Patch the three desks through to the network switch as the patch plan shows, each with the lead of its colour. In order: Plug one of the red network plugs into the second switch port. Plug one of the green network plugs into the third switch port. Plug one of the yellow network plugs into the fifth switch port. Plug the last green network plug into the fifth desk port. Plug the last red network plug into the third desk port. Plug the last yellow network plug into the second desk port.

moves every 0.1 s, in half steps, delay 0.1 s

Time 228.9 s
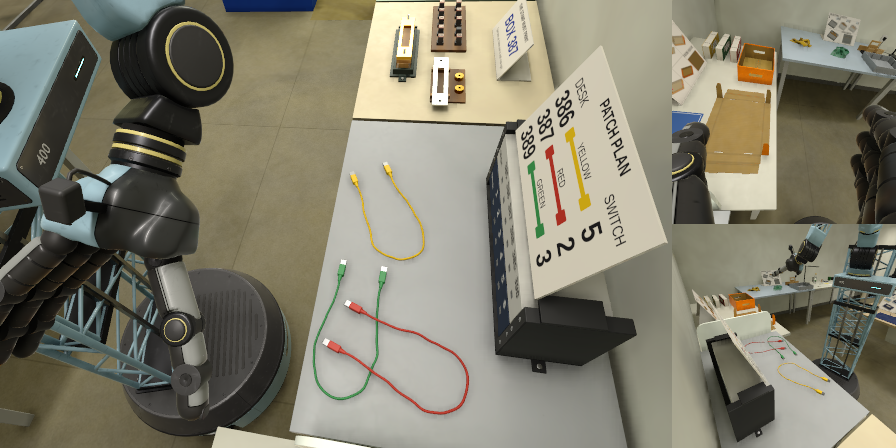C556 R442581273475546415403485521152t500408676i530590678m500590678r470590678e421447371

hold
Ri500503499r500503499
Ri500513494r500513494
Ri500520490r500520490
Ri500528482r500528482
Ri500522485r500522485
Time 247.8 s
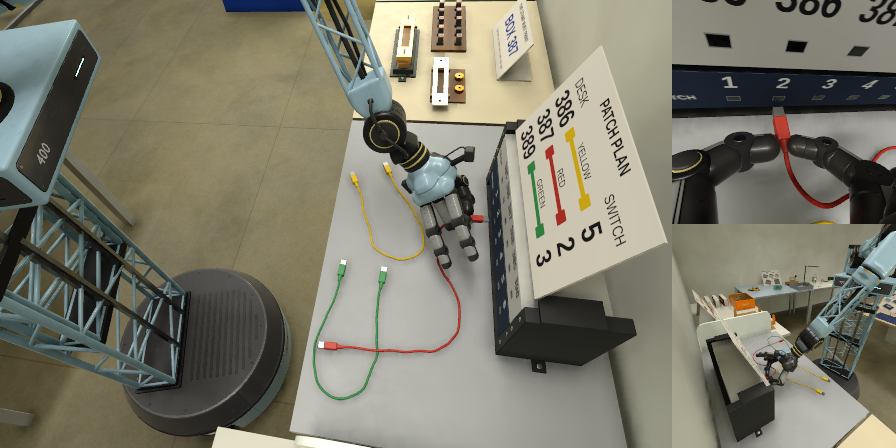C556 R556678372563570466469483406006t500484657i530624657m500513662r470623658e460532428

R506500502493510500500
R503500502
R503500499497502498500
hold
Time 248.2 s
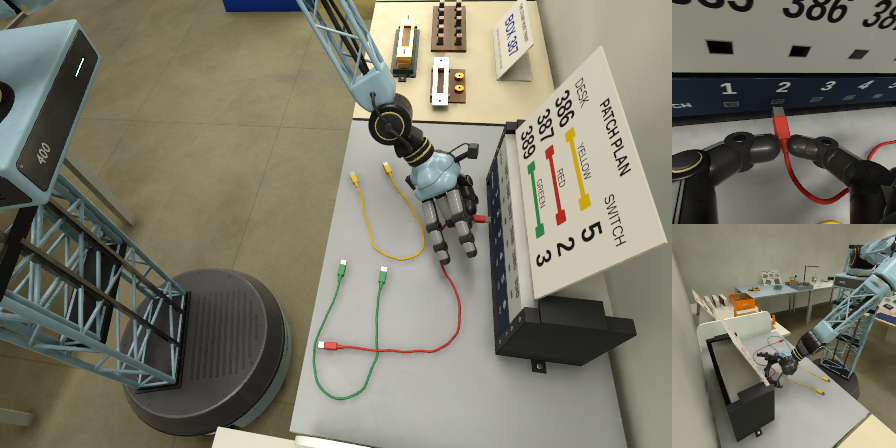C556 R557678372561569460463480409006t500484657i530624657m500513662r470623658e454541439

hold
hold
hold
hold
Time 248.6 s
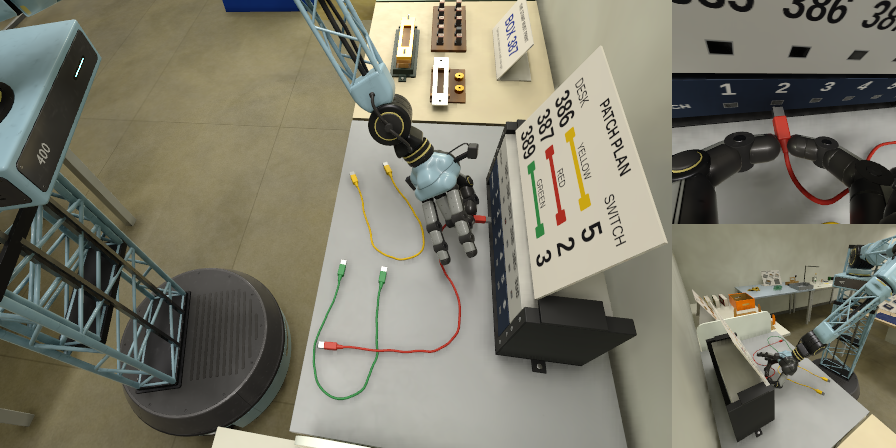C556 R557678371561568459463479409006t500484657i530624657m500513662r470623658e453543441

hold
R503498499499502502500
R504498498499504502500
R504500500
R506502499
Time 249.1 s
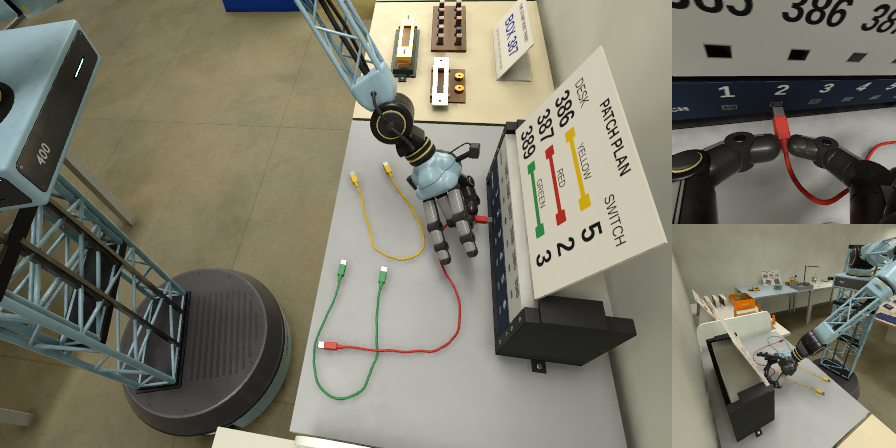C556 R558678371560568458462478410006t500484657i530624657m500513662r470623658e452545442

R508500498
R511498498
R510498499
hold
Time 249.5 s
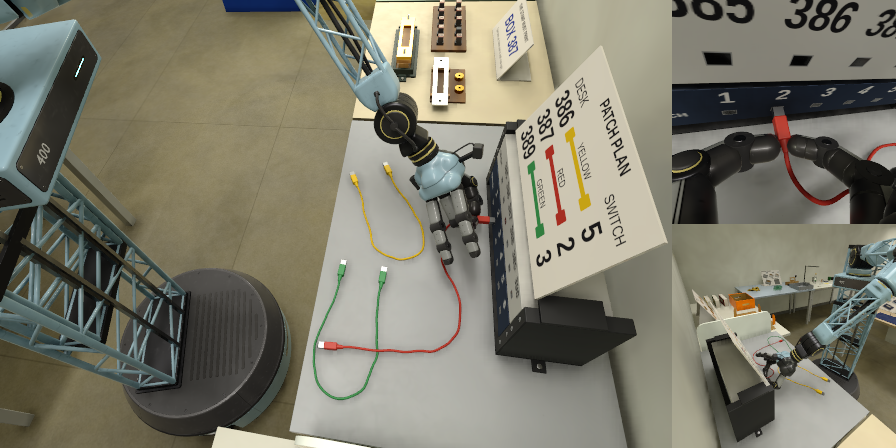C556 R559678371560568458462478410006t500484657i530624657m500513662r470623658e452546442

hold
R507500500498502499500
R510500499498504499500
R512500500
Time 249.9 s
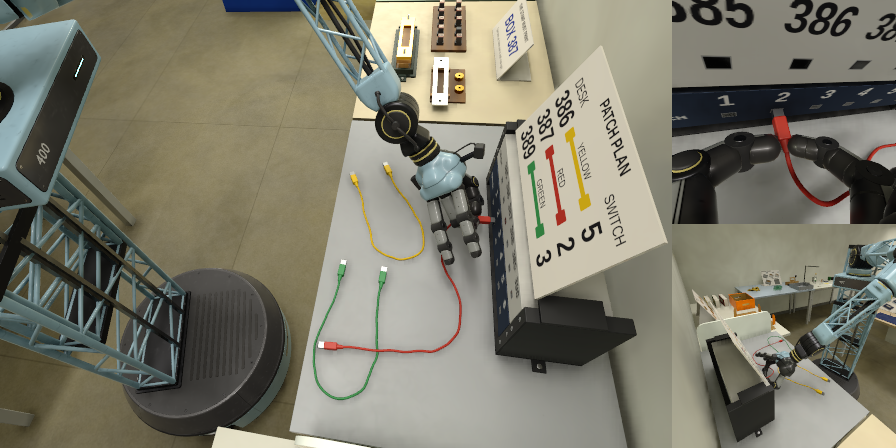C556 R560678371560568457461478411006t500485656i530624657m500514662r470623658e451548443

R511500498
R509502494507494497500
R507500493514486497500e567416408
R507498493518482498500e572404385
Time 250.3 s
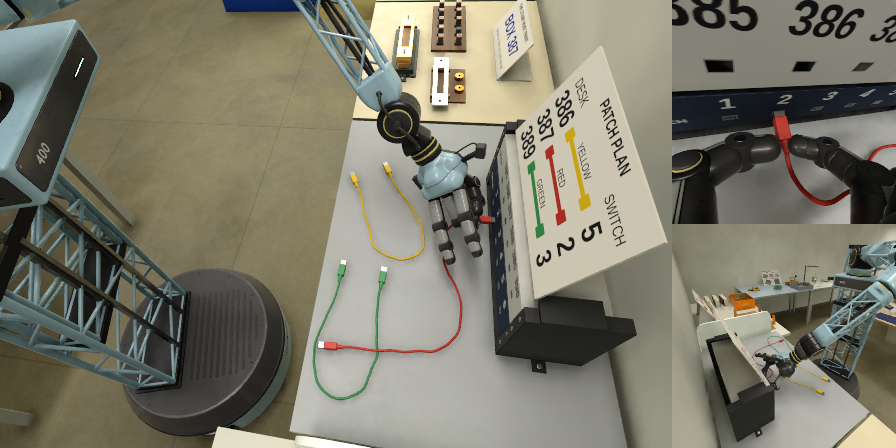C556 R560678371560568458461479410006t500485656i530624657m500514662r470623658e453547441

R507498493519480496500i500502499r500503498e569412371
R509498494522480495500e565430366
R509498494524478496500r500503498e555440367
R510498495524480496500e545456379
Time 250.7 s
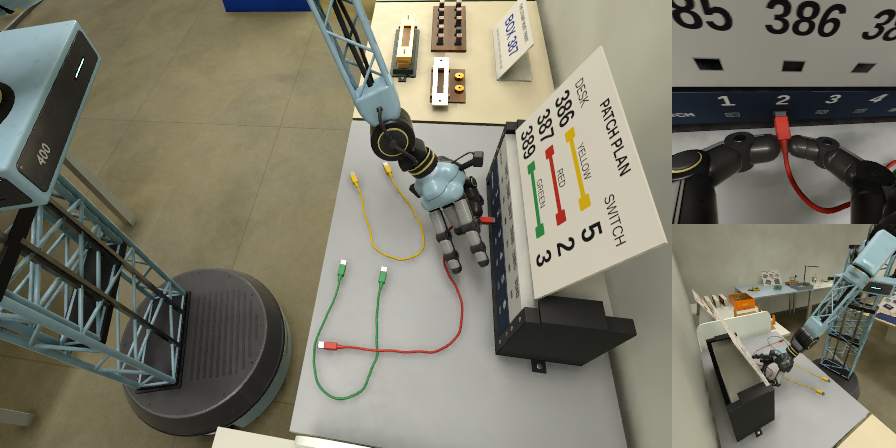C556 R560679370567570476474492404006t500484657i530626655m500514661r470626656e465530418

R514498497516488498500m500487494e529474414
R518498498i500500499r500502498
R521498497503498499500
R524500496
